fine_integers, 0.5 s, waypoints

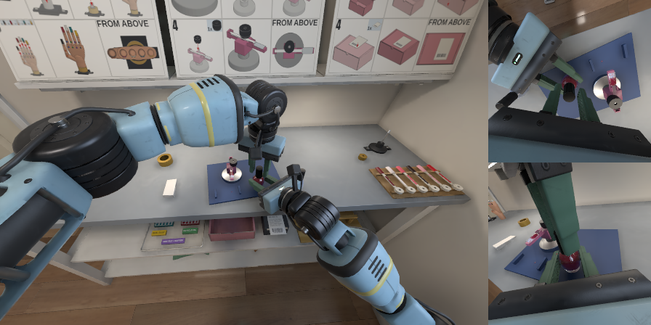R 575 -54 811, 79 53 -30, 56 -83 1, 34. L 572 -55 856, 0 0 -100, 47 88 0, 32. Base. Head -1 43. Camera 227 -2 1210, 73 -2 -68, -3 -100 0
57465,-5425,81116,-21869,-6721,-16109,3433,57186,-5493,85592,7585,30443,-28,3152,0,0,0,-259,7522

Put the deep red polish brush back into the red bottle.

57547,-5382,80629,-22033,-6592,-16010,1962,57186,-5493,85592,1429,31344,14,3152,24,-6,2,-275,7495
